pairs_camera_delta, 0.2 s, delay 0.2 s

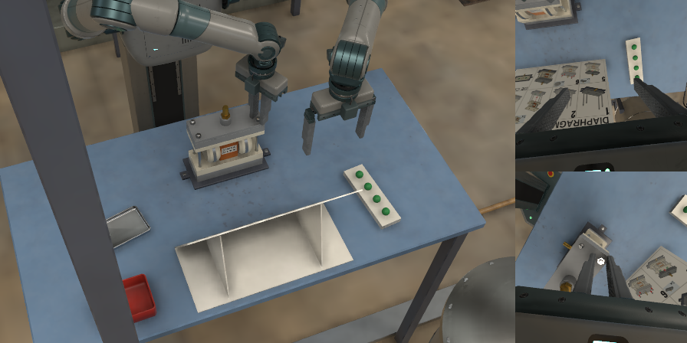R 3 -144 1765, -4 59 80, 77 53 -35, 22. L 177 -74 1586, -4 59 81, 92 -30 26, 128. Base. Camera 2420, 3 -59 -81

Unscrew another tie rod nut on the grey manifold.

R: position x=-1 y=+1 z=+1 rotation rx=+0.0 ry=+0.3 rz=+0.4 grip=-15 | L: position x=+0 y=+1 z=+0 rotation rx=+0.0 ry=+0.1 rz=+0.0 | base forward=+0 left=+0 turn_left=+0.0
